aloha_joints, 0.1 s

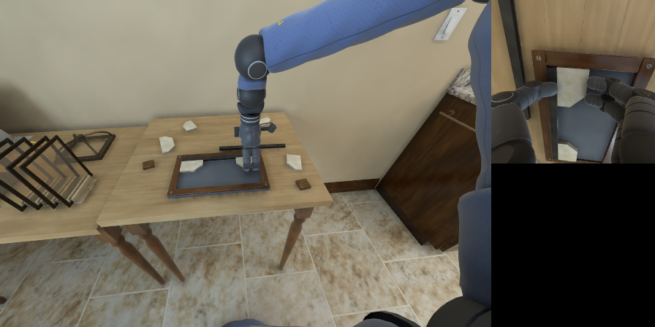R joints 124 28 -118 123 -65 15 2, 641 -80 27, 7 1 -100, -100 1 -7, 45, tips 0 -36 160, 15 31 160, -15 31 160. Torso joints 483. Base. Head -6 43. Camera 138 -13 484, 73 -8 -68, -11 -99 0
[2.158, 0.490, -2.051, 2.145, -1.138, 0.256, 0.037, 0.29, 0.000, -0.036, 0.160, 0.015, 0.031, 0.160, -0.015, 0.031, 0.160, 0.483, 0.000, 0.000, 0.000, -0.111, 0.744]

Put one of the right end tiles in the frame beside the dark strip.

[2.175, 0.494, -2.041, 2.137, -1.149, 0.281, 0.027, 0.35, 0.000, -0.041, 0.168, 0.015, 0.038, 0.165, -0.015, 0.038, 0.165, 0.483, 0.000, 0.000, 0.000, -0.111, 0.744]
